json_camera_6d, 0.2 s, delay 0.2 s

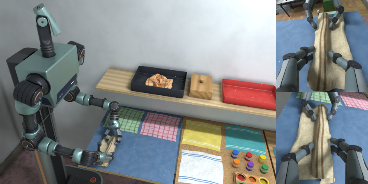R -194 387 1505, 29 17 94, 96 -2 -29, 42, tips 0 -30 145, 12 29 146, -12 29 147. L -167 328 1593, -6 97 -23, -96 1 29, 34, tips 0 25 144, 12 -26 146, -12 -26 145. Base. Camera 1975, 2 -82 -56
{"right": {"position": [-0.194, 0.387, 1.505], "rotation": [0.032, -0.985, 0.171, 0.958, -0.018, -0.288], "gripper": 0.042, "thumb": [0.000, -0.030, 0.145], "index": [0.012, 0.029, 0.146], "middle": [-0.012, 0.029, 0.147]}, "left": {"position": [-0.167, 0.328, 1.593], "rotation": [-0.287, -0.237, -0.928, -0.956, 0.014, 0.292], "gripper": 0.034, "thumb": [0.000, 0.025, 0.144], "index": [0.012, -0.026, 0.146], "middle": [-0.012, -0.026, 0.145]}, "base": [0.000, 0.000, 0.000]}

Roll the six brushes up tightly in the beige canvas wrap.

{"right": {"position": [-0.189, 0.383, 1.501], "rotation": [0.149, -0.978, 0.144, 0.973, 0.119, -0.199], "gripper": 0.024, "thumb": [0.000, -0.018, 0.142], "index": [0.012, 0.019, 0.144], "middle": [-0.012, 0.019, 0.145]}, "left": {"position": [-0.162, 0.323, 1.589], "rotation": [-0.170, -0.236, -0.957, -0.971, -0.123, 0.203], "gripper": 0.021, "thumb": [0.000, 0.019, 0.143], "index": [0.012, -0.021, 0.145], "middle": [-0.012, -0.020, 0.145]}, "base": [0.000, 0.000, 0.000]}
